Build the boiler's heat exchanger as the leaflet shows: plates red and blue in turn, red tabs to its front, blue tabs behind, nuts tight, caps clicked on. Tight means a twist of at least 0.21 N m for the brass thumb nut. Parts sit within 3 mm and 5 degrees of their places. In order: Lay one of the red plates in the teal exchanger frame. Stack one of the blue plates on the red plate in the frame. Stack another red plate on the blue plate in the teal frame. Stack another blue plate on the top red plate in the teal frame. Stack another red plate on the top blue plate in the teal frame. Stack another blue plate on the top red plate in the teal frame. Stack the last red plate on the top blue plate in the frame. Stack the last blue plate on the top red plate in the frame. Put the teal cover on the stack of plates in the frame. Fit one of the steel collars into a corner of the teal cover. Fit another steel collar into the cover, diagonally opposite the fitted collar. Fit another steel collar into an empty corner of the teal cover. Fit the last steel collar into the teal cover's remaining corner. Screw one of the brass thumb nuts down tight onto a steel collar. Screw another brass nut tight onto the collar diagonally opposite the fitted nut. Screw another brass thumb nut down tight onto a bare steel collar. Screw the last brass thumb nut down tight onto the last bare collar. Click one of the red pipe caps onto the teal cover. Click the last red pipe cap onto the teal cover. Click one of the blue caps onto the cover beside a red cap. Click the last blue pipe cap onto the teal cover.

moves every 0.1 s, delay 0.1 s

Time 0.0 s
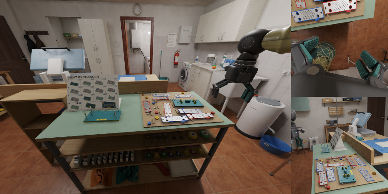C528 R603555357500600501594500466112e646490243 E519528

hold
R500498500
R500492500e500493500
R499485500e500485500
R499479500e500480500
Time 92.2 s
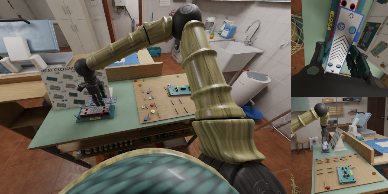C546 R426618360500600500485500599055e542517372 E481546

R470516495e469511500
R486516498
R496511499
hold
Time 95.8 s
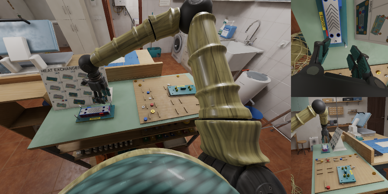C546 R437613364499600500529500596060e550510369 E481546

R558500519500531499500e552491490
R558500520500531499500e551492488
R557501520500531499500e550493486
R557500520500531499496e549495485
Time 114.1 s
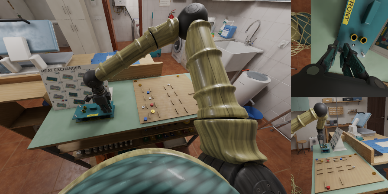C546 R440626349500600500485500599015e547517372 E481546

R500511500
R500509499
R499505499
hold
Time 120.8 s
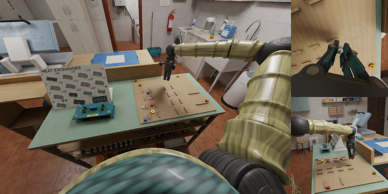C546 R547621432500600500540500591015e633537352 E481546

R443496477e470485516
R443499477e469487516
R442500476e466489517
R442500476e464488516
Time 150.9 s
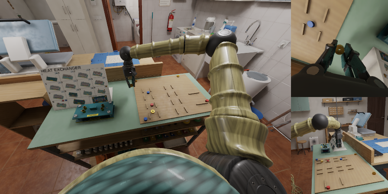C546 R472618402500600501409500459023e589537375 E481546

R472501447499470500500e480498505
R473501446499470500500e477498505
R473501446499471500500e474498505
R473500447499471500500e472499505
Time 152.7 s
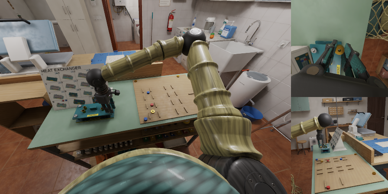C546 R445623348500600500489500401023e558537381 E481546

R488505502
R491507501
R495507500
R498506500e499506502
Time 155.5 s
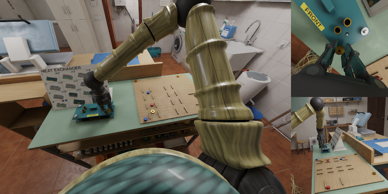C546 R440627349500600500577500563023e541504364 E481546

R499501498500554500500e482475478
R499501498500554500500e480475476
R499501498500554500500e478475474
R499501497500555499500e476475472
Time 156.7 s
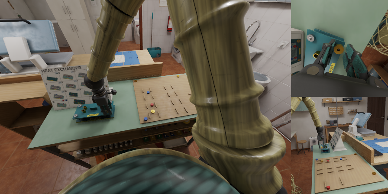C545 R441627350500600500528500404033e514475331 E481546

R500500500499445500500e530521537
R499499499500445500500e528523536
R499500500500446500500
R500500501500447500500e524525531
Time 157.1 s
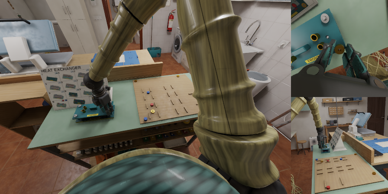C545 R440627349500600500589500455031e525483344 E481546

R500500500499446500500
R500500500499446500500e521527527
R500500500500446500500e519527524
R500500500500446500500
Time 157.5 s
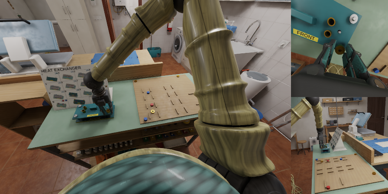C546 R440627349500600500594500535031e535495357 E481546

R500500500499447500500e515525520
R500500500499447500500e514526519
R500501500500446500500e512525517
R500501499500446500500
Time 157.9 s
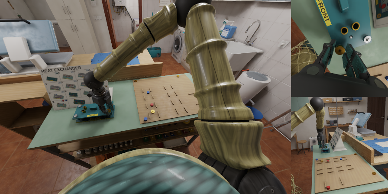C546 R441627349500600500538500593031e542506366 E481546

R500500500500446500500e509522513
R499500500500447500500
R500500500499449500500e508521511
R500500499499449500500
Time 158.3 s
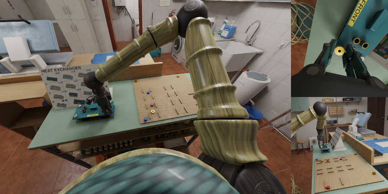C546 R440627349500600500458500591031e546515372 E481546

R500500500500449500500e506519509
R500500500500449500500
R500501500500448500500e505518507
R499500500500448500500
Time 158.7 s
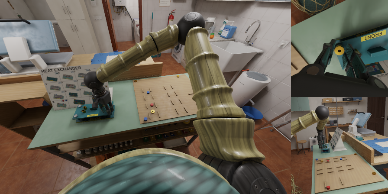C546 R441627349500600500406500535031e549524376 E481546

R500500500500449500500e504516506
R500499500500449500500e506517507
R500501499499449499500
R500500500499449500500e501513504
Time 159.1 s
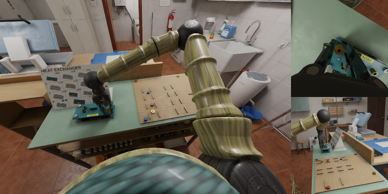C545 R441627349500600500409500458031e551531379 E481546

R499500500500448500500e504515505
R500500500500448500500
R501500499500449500500e503513504
R499500499500460500500
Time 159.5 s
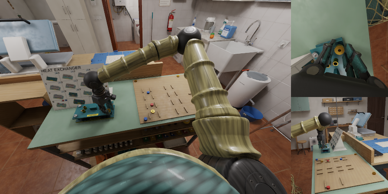C546 R440627349500600500466500406031e552536380 E481546

R500500500500481500500
R500500500
hold
hold
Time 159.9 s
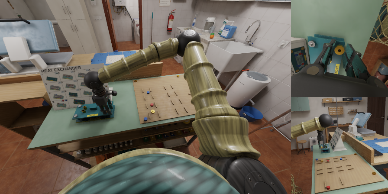C546 R440627349500600500502500400031e553539381 E481546

hold
R500500500500522500488e499496499
R500500500500544500500e498491497
R500500500500551500500e497489496
R500500499500551500500e497488496
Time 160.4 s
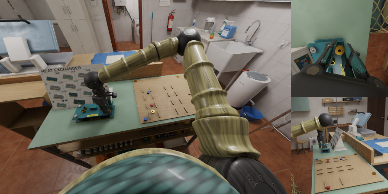C546 R440627349500600500469500405025e552537380 E481546

R499500499501552500500e496487496
R499500499501552500500
R499500499500552500500e496486495
R499500499500551500500
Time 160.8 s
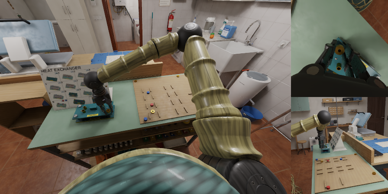C546 R440627349500600500411500455025e551531378 E481546

R499500499501552500500e496485494
R499500499501552500500
R499500499500552500500e495484493
R499500499500551500500e495484493
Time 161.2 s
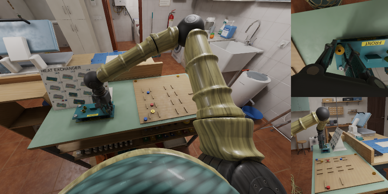C546 R441627349500600500405500532025e549524376 E481546

R499500499501551500500e494483492
R499500499501552500500
R499500499501552500500e492480490
R499500499501552500500
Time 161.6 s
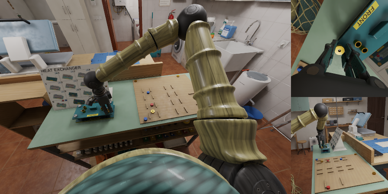C546 R441627349500600500456500590025e546516372 E481546

R499500499501552500500e490479488
R499500499501553500500
R499500499501554500500e488477485
R499500499501554500500
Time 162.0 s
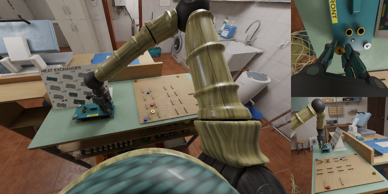C546 R441627349500600500534500594025e542507367 E481546

R499500498501554500500e485475481
R499501498501554500500
R499501498500554500500e481474477
R499501498500554499500e480475476
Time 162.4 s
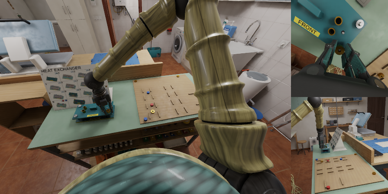C546 R440627349500600500592500539025e536496358 E481546

R499501498500554499500
R499501498500554499500e476475470
R499501498501554499500e475477469
R499501497500554499500
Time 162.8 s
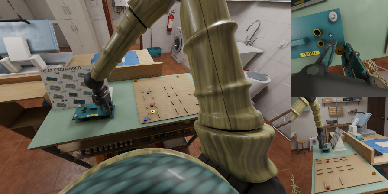C546 R440627350500600500591500459025e527485347 E481546

R499501497500554500500e471479466
R499501497500553499500
R499501497500538499510e478489476
R500501497500498500506
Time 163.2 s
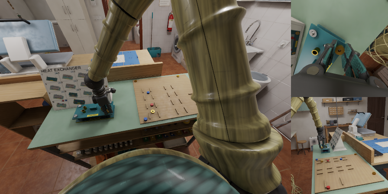C546 R440627350500600500532500405025e515476332 E481546

R500501497500461500500e519513525
R500501497499447500500
R500501498499444500500e529523538
R500500498499444500500
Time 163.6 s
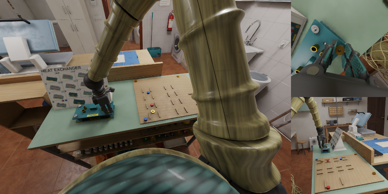C546 R440627349500600501562500422029e520479338 E481546

R500500500499445500500e527527534
R500500501499446500500
R500500501499447500500e523528529
R499500500500446500500e520528527
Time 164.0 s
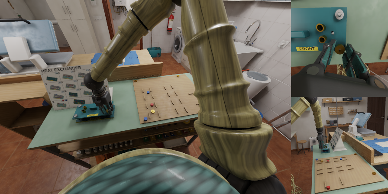C546 R441627349500600500600500495031e531490352 E481546

R499500500500446500500
R500500500500446500500e516525520
R500500500499446500500
R500500500499446500500e513525518
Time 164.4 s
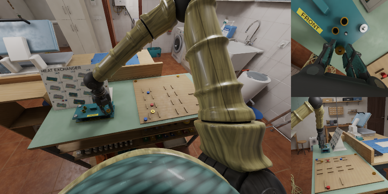C545 R441627349500600500572500570031e540502363 E481546

R500500500500447500500e512524516
R500500500500448500500
R499500500500448500500e508521512
R499500500500448500500
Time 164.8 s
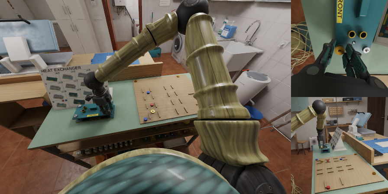C546 R441627349500600500498500600031e545512370 E481546

R500501500499449500500e507520510
R500500499499449500500e506520509
R500500499500448500500e506520509
R500500500500448500500
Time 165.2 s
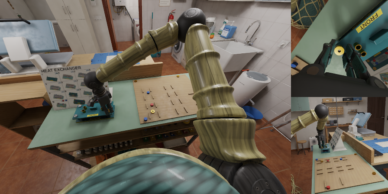C546 R440628349500600500428500569031e548521374 E481546

R500500500500449500500e505516507
R500500500500449500500
R500500500500449500500e504516506
R500500500500449500500
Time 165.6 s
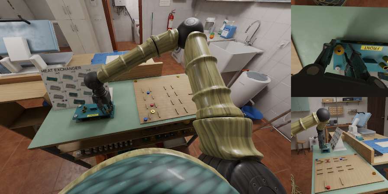C546 R440628349500600500400500498031e550528377 E481546

R500500500500448500500e504515505
R500500500500448499500
R500501499499449499500e501513504
R499500499499449500500e504515505
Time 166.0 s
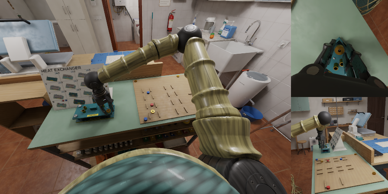C546 R441628349500600500431500427031e552534379 E481546

R500500500500448500500e502514504
R500500500500458500500
R500500500500479500500
hold
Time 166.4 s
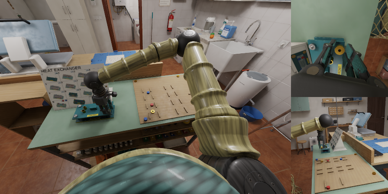C546 R440628349500600500497500400031e553539381 E481546

R500500500
hold
hold
R500500499500522500488e499498499
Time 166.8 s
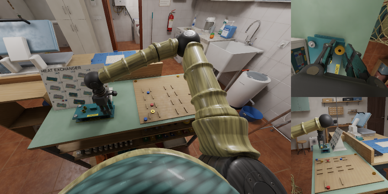C546 R440628349500600500502500400031e553539381 E481546

R500500499500544500500e498493498
R500500500500551500500e498490497
R500500499500552500500
R500500499501552500500e497488496
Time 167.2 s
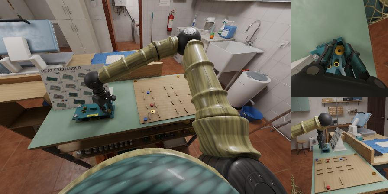C546 R441628349500600500443500418025e552536380 E481546

R499500499500551500500
R499500499500552500500e496486495
R499500499501552500500e496486495
R499500499501551500500
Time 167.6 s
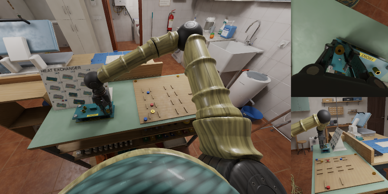C546 R440628349500600500401500483025e551530378 E481546

R499500499500551500500e495484494
R499500499500552500500e495485494
R499500499501552500500e494484493
R499500499501552500500
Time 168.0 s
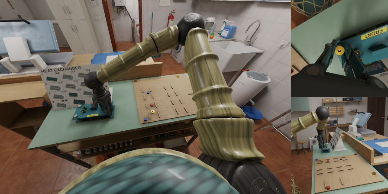C546 R441628349500600500418500558025e549524376 E481546

R499500499500552500500e493482491
R499500499500552500500e493483491
R499500499501551500500e492482490
R499500499501552500500
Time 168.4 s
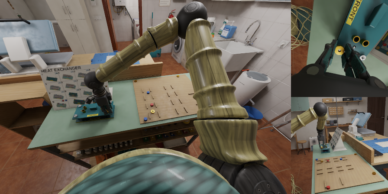C546 R441628349500600500484500599025e546516372 E481546

R499500499501553500500e490478487
R499500499501554500500
R499500499501554500500e487476484
R499500499501554500500
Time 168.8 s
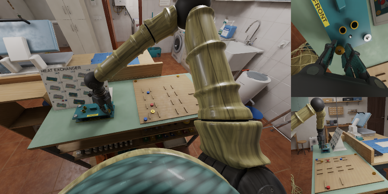C546 R440628349500600500561500579025e542506366 E481546

R499500499501554500500e484475480
R499500498501554499500
R499500498500554499500e480474476
R499500498500554499500e479475475
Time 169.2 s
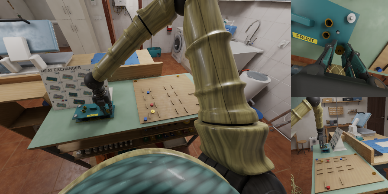C546 R440628349500600500600500509025e535495357 E481546

R499501498500554499500e476475472
R499501498501554499500e474475469
R499501498501554499500
R499501497500554499500e472478467
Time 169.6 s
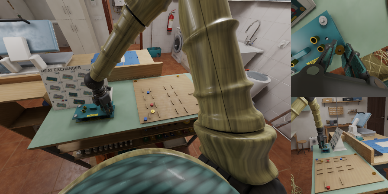C546 R440627350500600500574500433025e526485346 E481546

R499501497500553499500
R500501497500538499510e479487475
R500501497500498500506
R500500499500462500500e519513525
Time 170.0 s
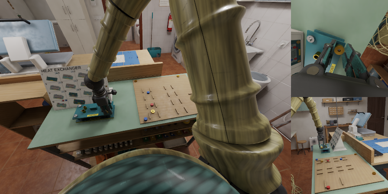C545 R441628349500600500522500402035e516477333 E481546

R501500501500447500500
R500500501500445500500e528523535
R499499499500446500500
R499499500499446500500e525526531
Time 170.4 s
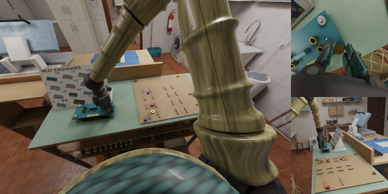C545 R440628349500600500584500446031e525484345 E481546

R500500501499446500500e523528530
R500501501500446500500e520528527
R500500500500446500500
R500500499500446500500e516526522
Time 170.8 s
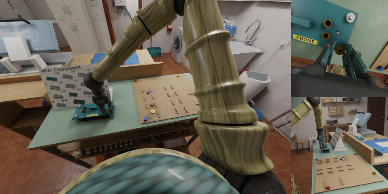C546 R440628349500600500597500526031e535496357 E481546

R500500500500446500500
R500501500499447500500e513525518
R500500500499447500500e513526517
R500500500500446500500e511524514
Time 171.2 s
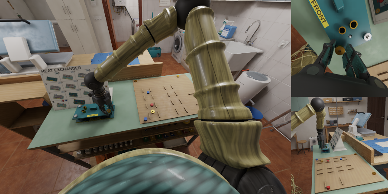C546 R440628349500600500547500588031e542507366 E481546

R500500500500447500500e509522512
R500500499500448500500e507520511
R499500500500449500500e507519510
R500500500500449500500
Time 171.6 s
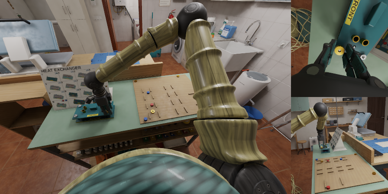C546 R441628349500600500469500595031e546516372 E481546

R500501500500449500500e505518508
R500500500500449500500e505519509
R500501500500449499500e505518508
R499500499500448500500
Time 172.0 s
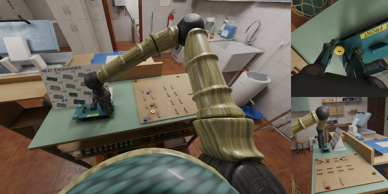C546 R441628349500600500411500545031e549524376 E481546

R500500499499448500500e504515506
R500499500499449500500e504516506
R500501501500449500500e505516506
R500500500500449500500
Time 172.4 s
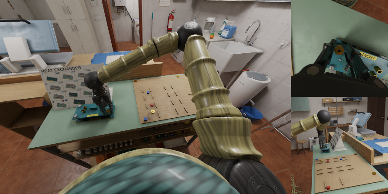C546 R440628349500600500405500469031e551531378 E481546

R500500499500449500500e502512504
R499499499500448500500e503515505
R500500500500448500500
R500500501500449500500e502511503
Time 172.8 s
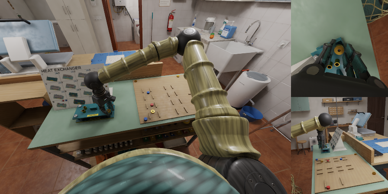C546 R440628349500600500455500411031e552537381 E481546

R500500499500459499500
R500501499500479499500
hold
hold
